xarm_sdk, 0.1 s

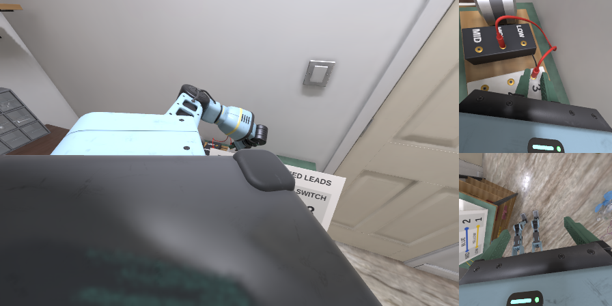R 389 -186 361, 0 0 -100, 0 -100 0, 110. L 305 689 83, -34 64 -69, 88 47 0, 22. Base. Head 72 42. Camera 86 80 609, 23 71 -67, 95 -31 0
right.set_servo_cartesian([389.3, -186.5, 361.3, 180.0, -0.2, 0.0])
right.set_gripper_position(850)
left.set_servo_cartesian([305.1, 688.7, 82.9, -179.8, -46.7, 117.7])
left.set_gripper_position(169)
base.move(0.0, 0.0, 0.0)
head.move(72.0, 41.9)

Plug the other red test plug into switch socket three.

right.set_servo_cartesian([389.4, -186.5, 361.2, 180.0, -0.2, 0.0])
left.set_servo_cartesian([305.2, 688.9, 83.0, -179.6, -45.5, 117.5])
base.move(0.1, -0.1, 0.0)
